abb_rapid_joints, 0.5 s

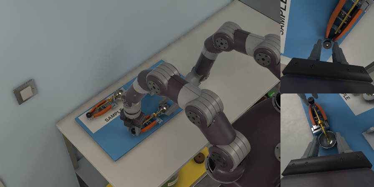R joints -10 54 30 83 105 45 17, 485 42 41, 21 73 -65, 96 -28 -1, 51. L joints 4 45 29 78 0 28 103, 493 223 47, 0 0 -100, -95 -30 0, 33. Torso joints 827. Base. Camera -239 803 1446, 48 -41 -78, -68 -73 -3
T_ROB_R: MoveAbsJ [-10.0,54.2,30.4,83.0,105.4,45.2,16.5], vmax, fine, tool0;
T_ROB_R: g_MoveTo 51.1;
T_ROB_L: MoveAbsJ [4.4,44.5,29.5,78.1,-0.1,27.7,102.9], vmax, fine, tool0;
T_ROB_L: g_MoveTo 33.5;
Set_torso [827.3];
Set_base [0.0,0.0,0.0];

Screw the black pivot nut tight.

T_ROB_R: MoveAbsJ [-10.1,54.2,30.4,83.0,105.3,45.2,16.6], vmax, fine, tool0;
T_ROB_R: g_MoveTo 45.2;
T_ROB_L: MoveAbsJ [4.5,44.2,29.7,78.4,0.3,27.1,103.7], vmax, fine, tool0;
T_ROB_L: g_MoveTo 0.5;
Set_base [0.1,0.1,0.0];
